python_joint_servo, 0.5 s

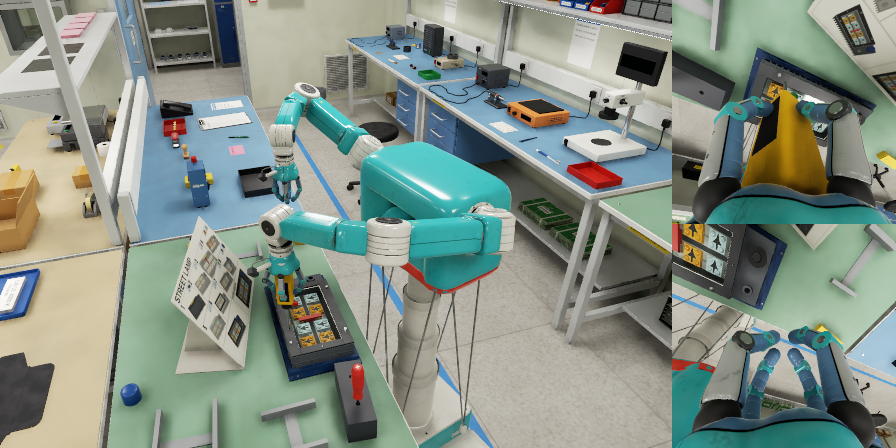R joints 116 99 -100 135 -66 84 -2, 302 -338 310, 0 0 -100, -55 -83 0, 17, tips 0 -15 123, 16 0 123, 0 15 123, -15 0 123. L joints 104 23 -88 71 -71 82 31, 483 5 245, -1 0 -100, 81 -58 -1, 35, tips 0 26 122, 24 0 122, 0 -23 122, -24 0 122. Torso joints 529. Base. Camera 871 940 1071, -43 -73 -53, -86 52 -3
right.servo_j([2.026, 1.721, -1.748, 2.348, -1.158, 1.468, -0.040])
right.gripper.move(0.017)
right.move_thumb(0.000, -0.015, 0.123)
right.move_index(0.016, 0.000, 0.123)
right.move_middle(0.000, 0.015, 0.123)
right.move_ring(-0.015, 0.000, 0.123)
left.servo_j([1.815, 0.403, -1.537, 1.248, -1.237, 1.431, 0.538])
left.gripper.move(0.035)
left.move_thumb(0.000, 0.026, 0.122)
left.move_index(0.024, 0.000, 0.122)
left.move_middle(0.000, -0.023, 0.122)
left.move_ring(-0.024, 0.000, 0.122)
torso.move(0.529)
base.move(0.000, 0.000, 0.000)

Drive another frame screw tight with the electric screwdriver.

right.servo_j([2.026, 1.721, -1.748, 2.349, -1.158, 1.468, -0.039])
right.move_index(0.015, 0.000, 0.123)
left.servo_j([1.858, 0.294, -1.500, 1.145, -1.219, 1.478, 0.434])
left.gripper.move(0.021)
left.move_thumb(0.000, -0.002, 0.106)
left.move_index(-0.017, -0.004, 0.090)
left.move_middle(-0.002, 0.017, 0.093)
left.move_ring(0.017, -0.004, 0.091)
